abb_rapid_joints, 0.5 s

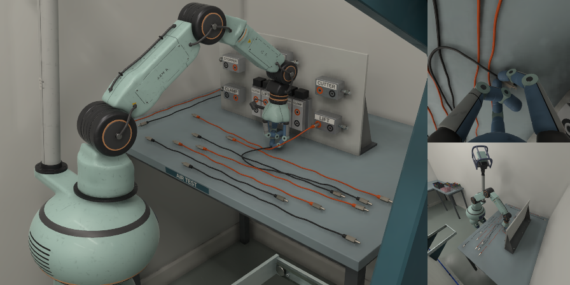R joints 6 40 81 3 56 12, 536 -51 14, -11 4 -99, 94 -33 -12, 14, tips 0 28 100, 9 2 142, -9 2 142. Torso joints 249. Base. Camera -644 -1115 778, 59 68 -43, 74 -67 -4
MoveAbsJ [5.9,40.4,80.7,2.9,56.4,11.7], vmax, fine, tool0;
g_MoveTo 14.4;
Set_thumb [0.0,27.6,100.4];
Set_index [8.8,2.1,142.5];
Set_middle [-8.9,1.5,142.4];
Set_torso [249.4];
Set_base [0.0,0.0,0.0];

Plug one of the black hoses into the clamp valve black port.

MoveAbsJ [6.2,38.5,81.1,3.2,59.0,11.3], vmax, fine, tool0;
g_MoveTo 0.5;
Set_thumb [0.0,27.5,100.5];
Set_index [-2.0,1.2,137.1];
Set_middle [1.5,0.8,137.1];
Set_base [0.2,0.0,0.0];
